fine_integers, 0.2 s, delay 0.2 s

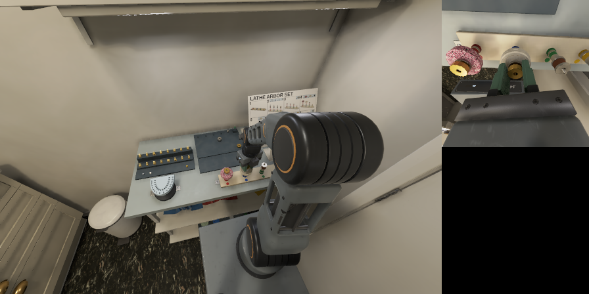R 364 -63 100, 0 0 -100, 21 -98 0, 26. Base. Camera 17 148 664, 65 -16 -75, -24 -97 0
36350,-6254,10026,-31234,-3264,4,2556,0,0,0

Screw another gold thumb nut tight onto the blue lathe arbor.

36252,-6257,9913,-29450,10888,-14,0,-4,-2,0
